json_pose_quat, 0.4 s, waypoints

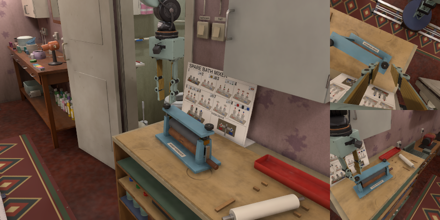R 805 -271 213, 0 0 -100, -24 97 0, 48. Base. Camera 151 -1112 591, 56 73 -38, 79 -61 0
{"arm": {"position": [0.805, -0.271, 0.213], "rotation": [0.000, 0.119, -0.993, -0.001], "gripper": 0.048}, "base": [0.000, 0.000, 0.000]}

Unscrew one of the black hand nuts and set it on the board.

{"arm": {"position": [0.806, -0.271, 0.184]}}
